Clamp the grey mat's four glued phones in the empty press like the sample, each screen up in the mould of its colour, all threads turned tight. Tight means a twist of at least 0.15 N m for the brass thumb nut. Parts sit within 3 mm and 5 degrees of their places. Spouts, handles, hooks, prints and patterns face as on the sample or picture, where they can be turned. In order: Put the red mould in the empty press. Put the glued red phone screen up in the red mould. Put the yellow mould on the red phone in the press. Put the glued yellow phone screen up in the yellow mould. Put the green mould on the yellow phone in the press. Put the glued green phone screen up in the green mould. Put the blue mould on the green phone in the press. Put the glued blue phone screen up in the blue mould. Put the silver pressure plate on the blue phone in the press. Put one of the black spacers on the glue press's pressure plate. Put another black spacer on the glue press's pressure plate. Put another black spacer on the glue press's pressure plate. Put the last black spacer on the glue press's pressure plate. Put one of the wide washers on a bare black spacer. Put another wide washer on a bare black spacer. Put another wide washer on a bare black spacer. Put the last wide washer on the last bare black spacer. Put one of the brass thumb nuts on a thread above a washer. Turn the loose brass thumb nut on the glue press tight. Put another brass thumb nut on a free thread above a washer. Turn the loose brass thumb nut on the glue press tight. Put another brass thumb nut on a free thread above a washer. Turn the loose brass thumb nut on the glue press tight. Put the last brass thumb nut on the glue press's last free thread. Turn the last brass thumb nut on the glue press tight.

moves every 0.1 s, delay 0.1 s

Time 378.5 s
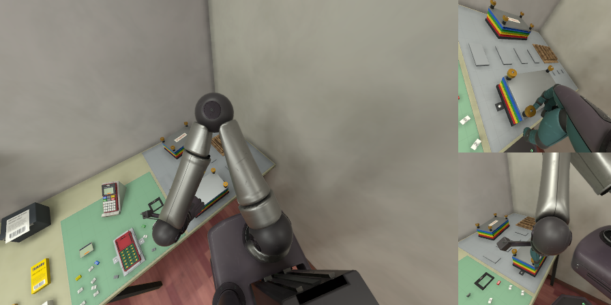C553 R460672297500600500528500596026t515520624i514577625m506544574r490540566l478539559e487565327

R479500484i501495500
R474499499i502494500
R479499517
R495500526
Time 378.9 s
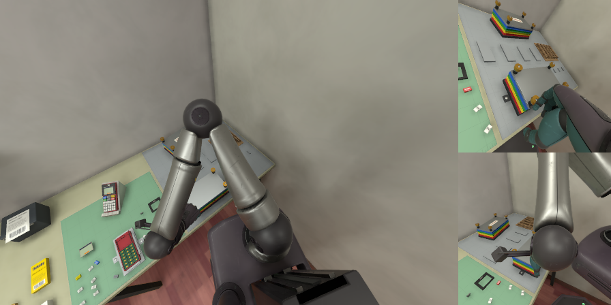C553 R454671293500600500528500596023t515520624i515572625m506544574r490540566l478539559e483566326

R512500525i500501500
R523499514
R526499498500500500500i499505500e509496503
R522500482i498503500e495501498
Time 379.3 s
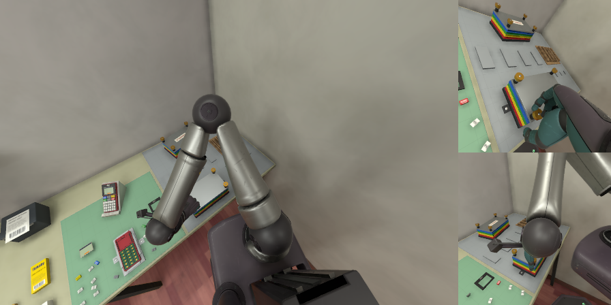C553 R457672300500600500528500596024t515520624i516574626m506544574r490540566l478539559e490564328

R507500473
R491500473i499497500
R477500482i500494500
R472500497i502493500
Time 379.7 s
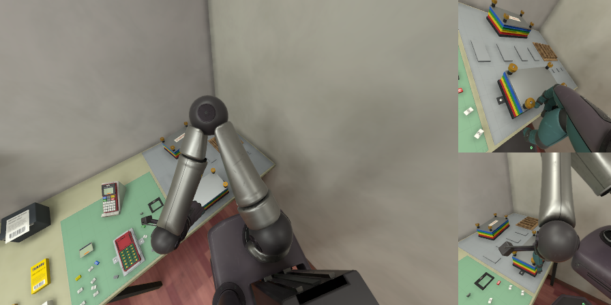C553 R459672292501600500528500596027t515520624i513579626m506544574r490540566l478539559e483566325

R474499517i502491499
R487500531
R512500529i501500500
R525499520i500502500
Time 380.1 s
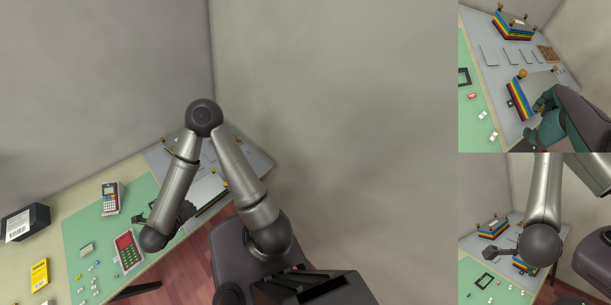C553 R453672298500600500528500596023t515520624i515571625m506544574r490540566l478539559e487565328

R521498510e517495507
R511499503
hold
hold
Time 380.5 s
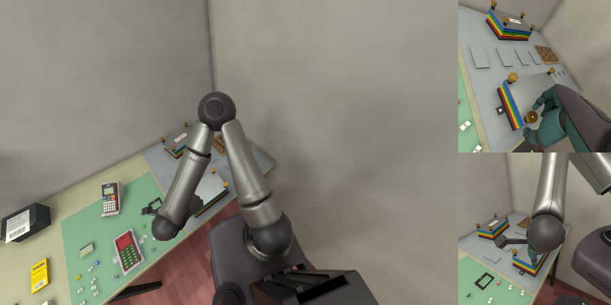C553 R458672302500600500528500596024t515520624i515573625m506544574r490540566l478539559e491564330

hold
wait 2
R502499500
hold
hold
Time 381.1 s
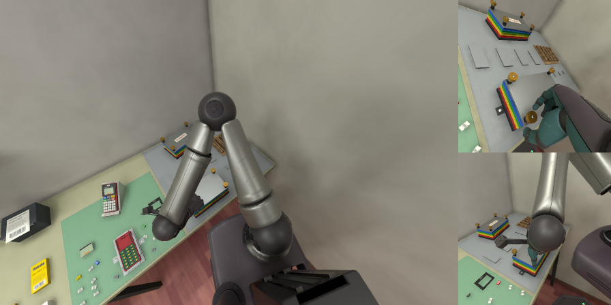C553 R458672302500600500528500596024t515520624i515573625m506544574r490540566l478539559e492564330

hold
R502500500500481500500t500502500i500499500
R502500501500465500500t500505500i500496500
R504501501500467500500
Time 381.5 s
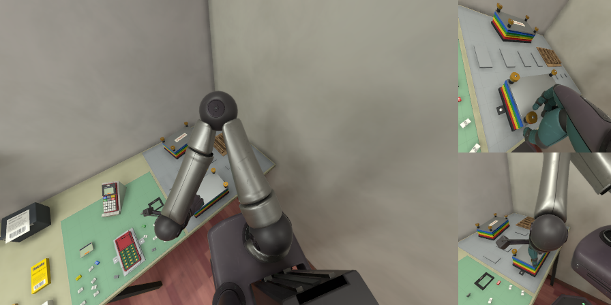C553 R459672302500600500510500600022t515521624i515572625m506544574r490540566l478539559e494563330

Rt500504500
R501501500500494500500t500504500i500497500
Rt500504500i500497500
Rt500504500i500497500
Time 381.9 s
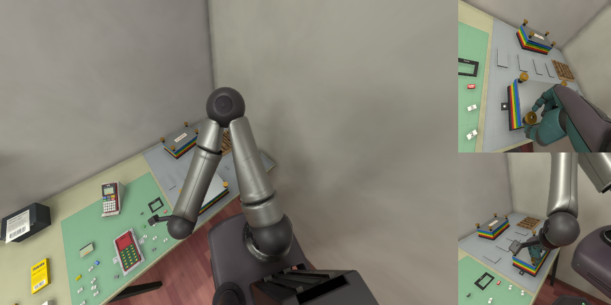C553 R459673302500600500494500600015t515527624i515568625m506544574r490540566l478539559e497562330

Rt500504500i500497500
Rt500501500i500497500
Rt500499500i500497500
Ri500496500
R502499500500502500500t500501500i500501500
R502499499500513500500t501513497i501490497m500500498r500501499l501500499
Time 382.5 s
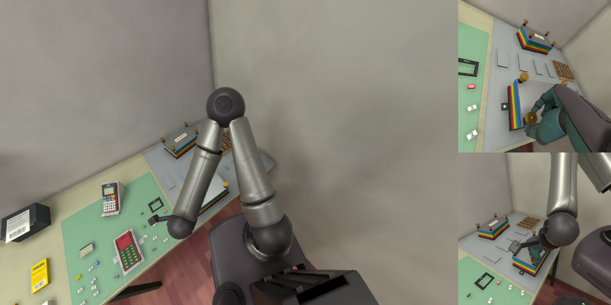C553 R459673303500600500494500600012t515527625i515565625m506544574r490540566l478539559e497561330

R501499499501526500500t502524493i503480493m500500497r500500497l501500497e485509500
R501500499501535500500t502526490i503477491
R501499500501538500500t504526490i504477491m500500497r500500497
R501499500500539500500t506528489i505475490m500500497r500500497l501500498
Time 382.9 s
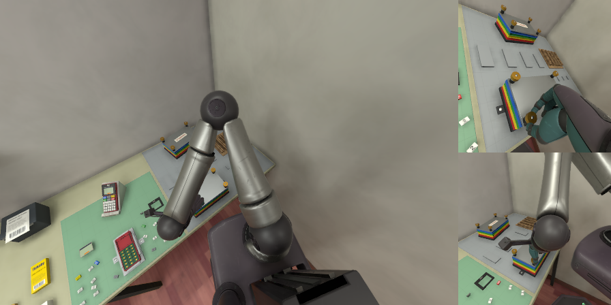C553 R459672303500600500530500595008t512530624i515562624m507544571r490540563l479539557e492564330

R502499500500539500500m500500497l501500498
R502499499500540500500t509528489i504477490m500500497r500500497l500500498
R502499499500540500500t511528489m500500497r500500497l500500498e495510506
R501499499500539500500
